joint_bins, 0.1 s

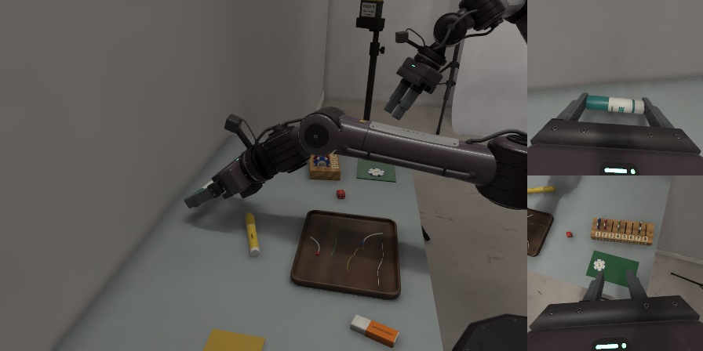R joints 149 36 -116 112 -64 23 -31, 508 -98 139, 47 17 -87, 35 -94 0, 40. L joints 98 21 -96 35 -38 3 -84, 869 218 48, 80 -18 -57, -22 -98 0, 96. Torso joints 454. Camera 591 946 462, 19 -87 -44, -98 -22 0

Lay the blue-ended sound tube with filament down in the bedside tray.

128 128 128 128 128 128 128 93 134 123 127 125 109 129 133 215 128
